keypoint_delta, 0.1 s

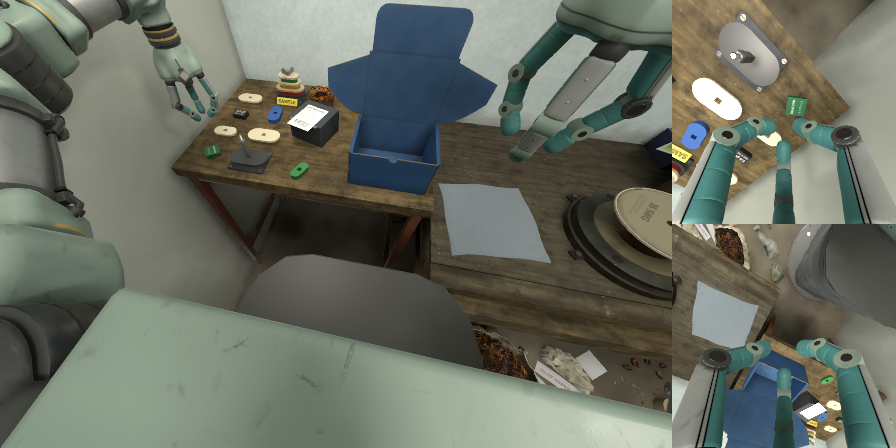R 212 155 209, 0 100 0, -98 0 21, 34, tips 0 -25 146, 22 13 147, -22 13 147. L -355 346 569, -1 100 -1, -47 -1 -89, 22, tips 0 20 146, 16 -9 146, -16 -10 146. Base. Camera 483, 0 85 53, 100 0 0

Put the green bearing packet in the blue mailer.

R500500500505500499496500501t500500500i500500500m500500500 L499501500498501495502501503t500502500i503498500m497499500 B500500500
